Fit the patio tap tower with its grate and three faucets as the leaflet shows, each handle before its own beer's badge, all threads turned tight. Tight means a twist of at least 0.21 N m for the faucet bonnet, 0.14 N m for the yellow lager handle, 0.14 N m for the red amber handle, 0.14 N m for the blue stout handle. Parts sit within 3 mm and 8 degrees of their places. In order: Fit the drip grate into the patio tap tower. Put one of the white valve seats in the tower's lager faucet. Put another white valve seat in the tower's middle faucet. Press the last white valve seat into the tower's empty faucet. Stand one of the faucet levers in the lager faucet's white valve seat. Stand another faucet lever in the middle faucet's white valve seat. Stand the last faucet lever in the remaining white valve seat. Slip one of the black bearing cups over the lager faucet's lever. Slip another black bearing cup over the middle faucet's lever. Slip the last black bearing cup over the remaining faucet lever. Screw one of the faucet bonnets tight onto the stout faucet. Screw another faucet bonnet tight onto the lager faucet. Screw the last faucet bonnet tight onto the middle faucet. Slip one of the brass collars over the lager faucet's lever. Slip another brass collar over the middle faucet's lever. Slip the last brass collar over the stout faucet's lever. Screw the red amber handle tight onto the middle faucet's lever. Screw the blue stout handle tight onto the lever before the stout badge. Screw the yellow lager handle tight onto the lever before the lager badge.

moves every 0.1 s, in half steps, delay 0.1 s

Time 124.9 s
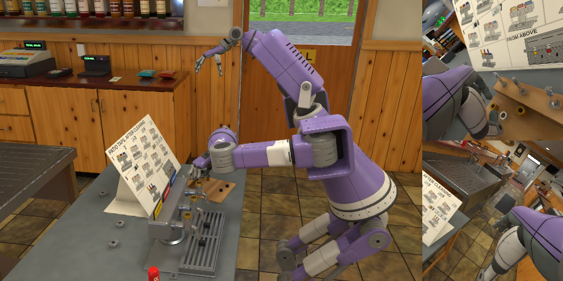C523 R495593671488599494401488501096t515488623i521606624m504606625r487607622e591580662 L486687573490599493581512557014t517473606i517433608m507456574r490460566e510633517

hold
hold
hold
L498502499
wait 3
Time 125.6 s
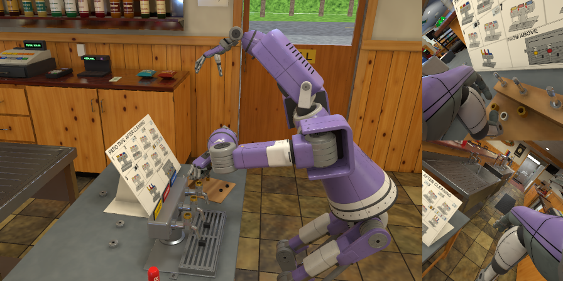C523 R495593671488599494401488501096t515488623i521606624m504606625r487607622e591580662 L486687573490599493581512558014t517473606i517433608m507456574r490460566e510633516

L500516500502508501500e497494494
L500534500502516501500e495490493
L500546500500514500500e498500495
L502544501500508500500e503512499
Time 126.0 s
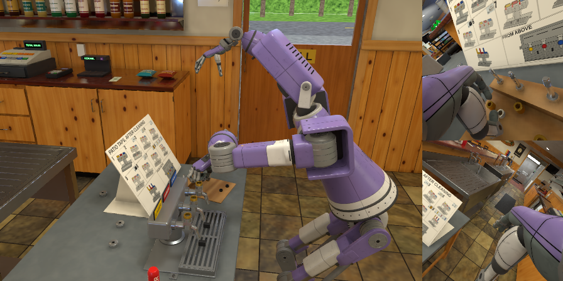C523 R495593671488599494401488501096t515488623i521606624m504606625r487607622e591580662 L486692573489599494585512552014t517473606i517433608m507456574r490460566e510632515

L502538501
L500526500
L500514500
hold
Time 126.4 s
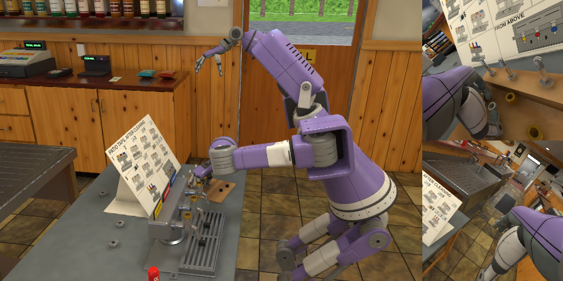C523 R495593671488599494401488501096t515488623i521606624m504606625r487607622e590580662 L486698573489599494586512550014t517473606i517433608m507456574r490460566e510635516

hold
Lt501496501i501505500
hold
Li500505500
Lt500497500i500506500
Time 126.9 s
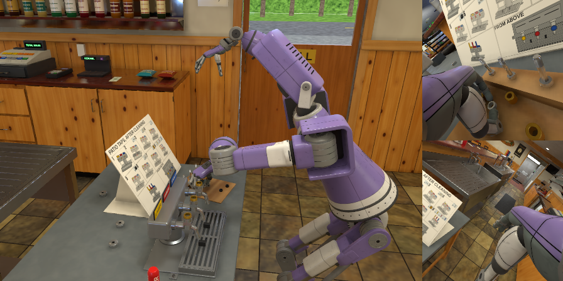C523 R495593671488599494401488501096t515488623i521606624m504606625r487607622e590580662 L486698573489599495586512550008t518470606i518438608m507456574r490460566e511635516

hold
Lt500498500i501506500
Lt500500499i500502498m500500499r500500499
L500502500t500498498i501504497m500500497r500500497
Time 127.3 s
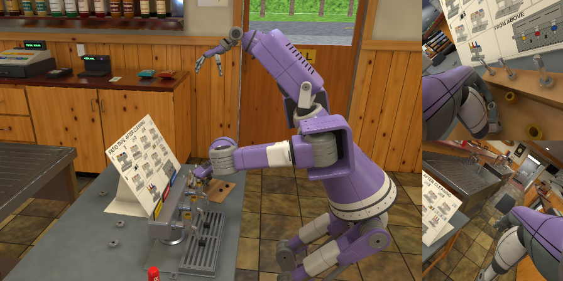C523 R495593671488599494401488501096t515488623i521606624m504606625r487607622e590580662 L486698573489599495586512550005t518469607i518442609m507456574r490460566e511635516

L500500500i501503497
L500496500t501496498i501504498m500500497r500500497
L500492500t500496499m500500497r500500497
L500486500m500500497
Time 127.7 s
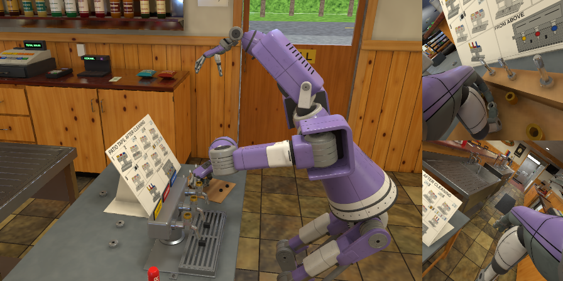C523 R495593671488599494401488501096t515488623i521606624m504606625r487607622e590580662 L486698573489599494586512550004t518468606i519442608m507456571r490460563e511635516

L500480500m500500497r500500497
L500472500
L500476500m500500497r500499498
hold
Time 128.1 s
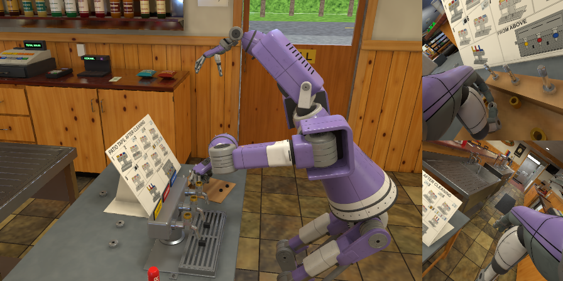C523 R495593671488599494401488501096t515488623i521606624m504606625r487607622e590580662 L486694573489599495586512550004t518468607i519442608m507456567r490460559e510633515

hold
Lm500499498r500499498
hold
L499486493500506500500
L501464478499516497500
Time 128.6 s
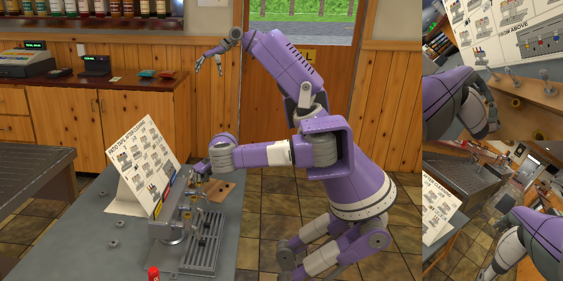C523 R495593671488599494401488501096t515488623i521606624m504606625r487607622e590580662 L486693573489599494586512550004t518468607i519442608m507455564r490458557e510632515

L500440454499532497500e478448424
L502422430500550496500e478428381
L502412412498562495500e490420351
L503410403497570494500e512420329
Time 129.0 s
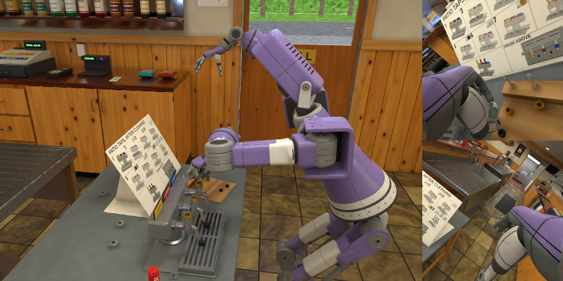C523 R495593671488599494401488501096t515488623i521606624m504606625r487607622e591580662 L486680562490599497596511525004t518468607i519442608m507455564r490458557e506623500

L503414399496572495500e537430320
L504414397496576495500e565440314
L504420393494578494500e590454319
L503424390494580494500t501497497i500504499
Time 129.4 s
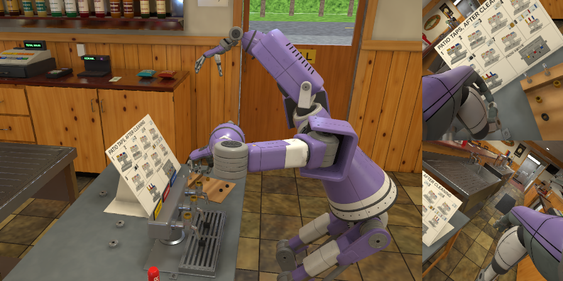C523 R495593671488599494401488501096t515488623i521606624m504606625r487607622e591580662 L487664544491600499598508481004t518468607i519442608m507455564r490458557e512609465

L503436390494580494500
L502448396495576497500
L501470411496566498500
L499496436498550499500
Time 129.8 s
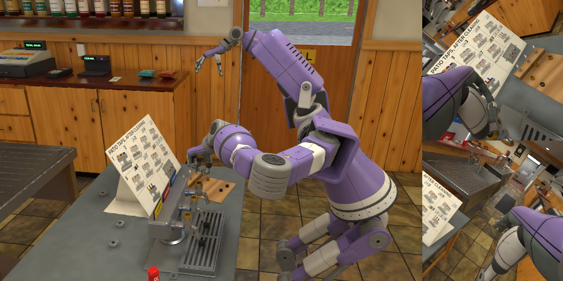C523 R495593671488599494401488501096t515488623i521606624m504606625r487607622e591580662 L488650520492600498569504428004t519467606i518441609m507455564r490458557e535605436

L499518461500530500500
L499518481500514500500
hold
L498502499499500497500
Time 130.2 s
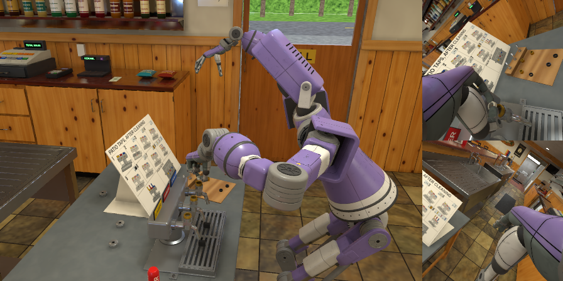C523 R495593671488599494401488501096t515488623i521606624m504606625r487607622e591580662 L488652513492600499554504416004t519467606i518441609m507455564r490458557e543609430

hold
L500500500
L500502500498500504500t499499499m500500501
L502512501493500512500i501504498r500500501
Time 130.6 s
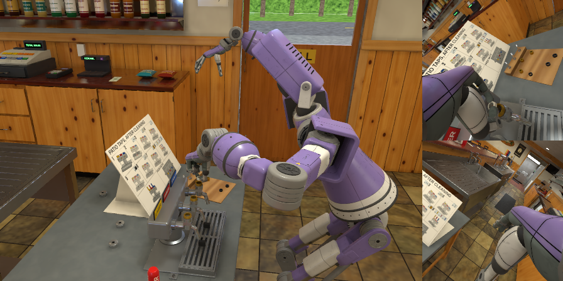C523 R495593671488599494401488501096t515488623i521606624m504606625r487607622e590580662 L488652513493600499554503416004t519467606i518441609m507455564r490458557e543609430

L502522501491500516500t499500499m500501502r500500502
L502520501494500511500i500503499m500501503r500501503
L500512500m500501503r500501503
Li500502499m500500503
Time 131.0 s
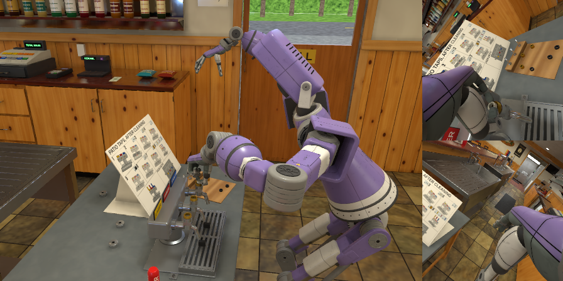C523 R495593671488599494401488501096t515488623i521606624m504606625r487607622e590580662 L488656513485599494554503416004t518468606i518442608m507456567r490459559e543610430

Lr500500502
L500502500m500500502
Lr500500502
Lm500500502
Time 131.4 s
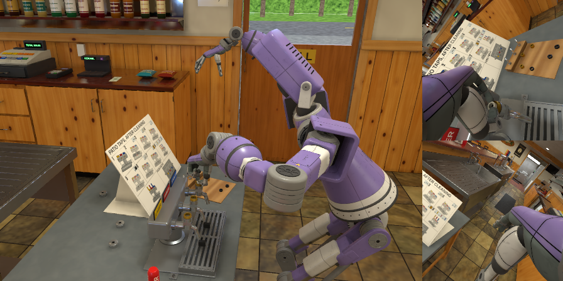C523 R495593671488599494401488501096t515488623i521606624m504606625r487607622e590580662 L488656513485599494554504416004t518468606i518442608m507456569r490459562e543610430

Lt500500499
Lt500500499i500501500m499500500
Lt500500501i500499500m500500499r500500499
Lt500501500
Lt500502500i500498500
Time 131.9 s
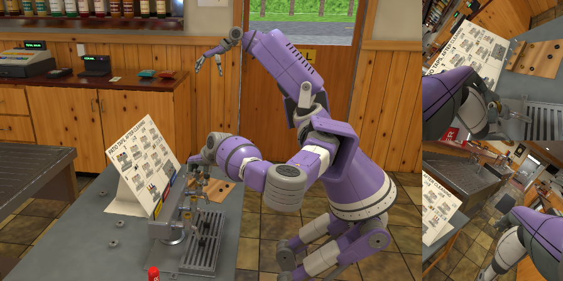C523 R495593671488599494401488501096t515488623i521606624m504606625r487607622e590580662 L488656513485599494554503416005t518469606i518442608m506457570r490459563e543610430

L500486500t500503501i500497500
L500466500t499504500i499495500
L498446499i499494500m500500502r500500502e501478503
L500442500t499501499m500500503r500501503e501472503
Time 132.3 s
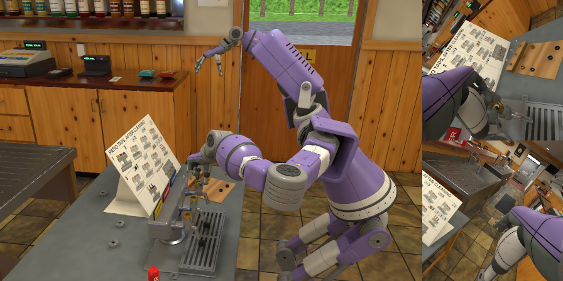C523 R495593671488599494401488501096t515488623i521606624m504606625r487607622e590580662 L488653513485599494554503416010t518472607i518438608m507456570r490459562e543609430

L500456500m500500503r500501503e498484504
L500480500m500500502e500494500
Lr500500501
Lm499500501
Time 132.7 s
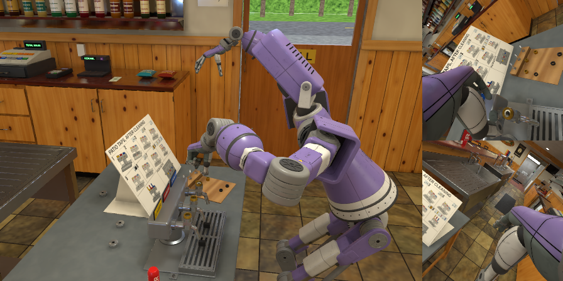C523 R495593671488599494401488501096t515488623i521606624m504606625r487607622e591580662 L488645513485599494554503416013t517473606i517434608m507457573r490460565e543606430

hold
Lt507496502i499494503m500500503r500500501
Lt529482502i499479510m499496521r500501510
Lt545464493i501451506m498462549r498486539
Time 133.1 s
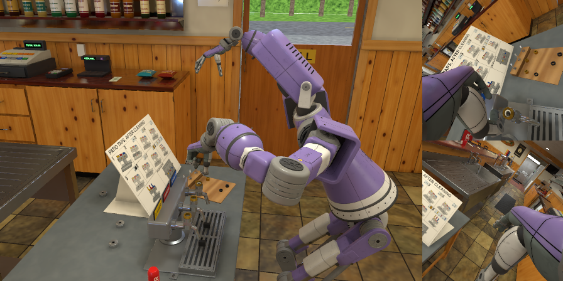C523 R495593671488599494401488501096t515488623i521606624m504606625r487607622e591580662 L488645513485599494554503416013t521471607i517430610m506457576r490460566e543605430

Lt541449479i506437490m498409537r495440552
Lt516445469i509453483m499401507r493399521
Lt494457472i508478486m500434482r495415494
Lt491476482i505493494
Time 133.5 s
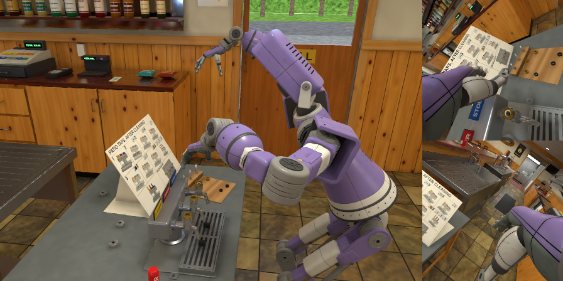C523 R495593671488599494401488501096t515488623i521606624m504606625r487607622e591580662 L488645513485599494554503416035t569413585i523364604m504362616r483381617e543605430

Lt492492495i500503504m500498498r500491492
Lt497508506i493529521m499531516r501513509
Lt491524514i491561527m500576511r503555517
Lt482537512i494578516m502595473r506591491
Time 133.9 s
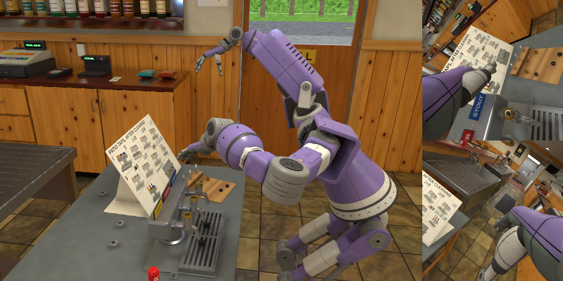C523 R495593671488599494401488501096t515488623i521606624m504606625r487607622e591580662 L488645513485599494554503416020t558400577i523369610m504361614r483363605e543605430

Lt470544501i498562502m503567455r506578457
Lt474534495i501533496m502526462r505541452
Lt482521494i501510498
Lt493508497i500503499m500502493
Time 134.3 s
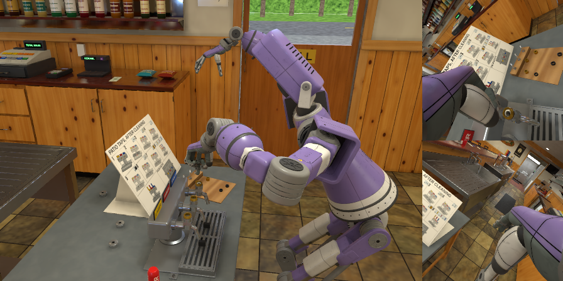C523 R495593671488599494401488501096t515488623i521606624m504606625r487607622e591580662 L488645513485599494554503416000t528450585i517449625m506456580r490460574e543605430

Lt498502498m500500495r500500494
L499510497510500499500t498501499
L498522495524502493500t498501498
L499530490530502491500
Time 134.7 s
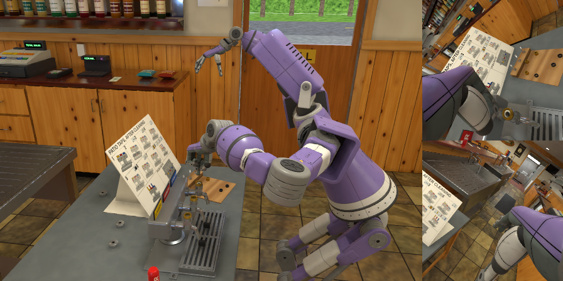C523 R495593671488599494401488501096t515488623i521606624m504606625r487607622e591580662 L488646513486599499554507416000t522455582i517452624m506456575r490460566e544606430

L499528490526502494500
L498524495515500497500
L498522499508500498500
L500516500
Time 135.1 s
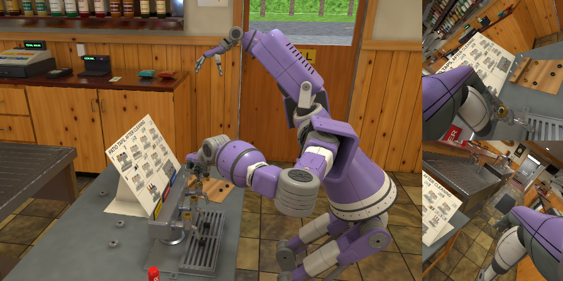C523 R495593671488599494401488501096t515488623i521606624m504606625r487607622e591580662 L488651512490598514553517417000t521455580i517452624m506456575r490460566e550611426

L500510500
L500506500i500501500
L500506500
L500508500498500499500i500501500
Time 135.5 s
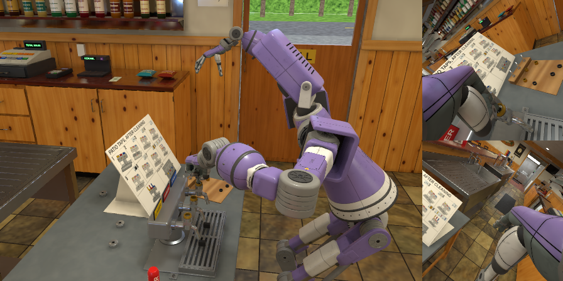C523 R495593671488599494401488501096t515488623i521606624m504606625r487607622e591580662 L487653512490598515553518417000t521455580i517453624m506456575r490460566e550611426

Li500499500
L500500500i500498501
L500492500
L500480500i500499501
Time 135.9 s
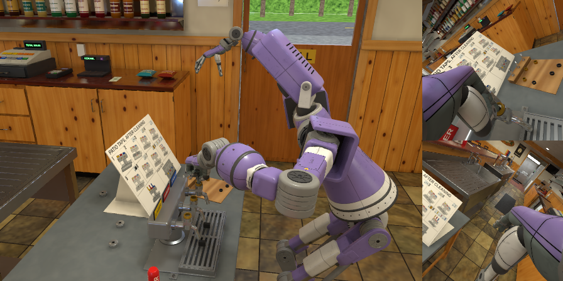C523 R495593671488599494401488501096t515488623i521606624m504606625r487607622e591580662 L488653512490598515553517417000t521456580i518455624m506456575r490460566e550611426

L500472500i499498501
L500464500i499500500
L501458498i500499500
L501466498
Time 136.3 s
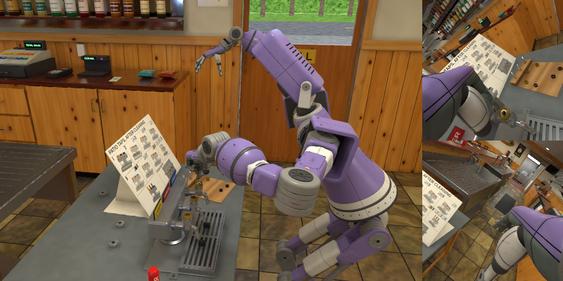C523 R495593671488599494401488501096t515488623i521606624m504606625r487607622e591580662 L488647512490598514553517417000t521456580i517452625m506456575r490460566e550610426

hold
hold
L500500500i499498501
hold
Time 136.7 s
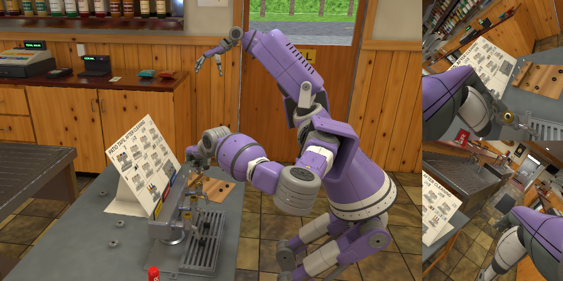C523 R495593671488599494401488501096t515488623i521606624m504606625r487607622e591580662 L488644512490598514553517417000t521456580i518454624m506456575r490460566e549610426

L501512503
L502530505
L501540507
L500534504
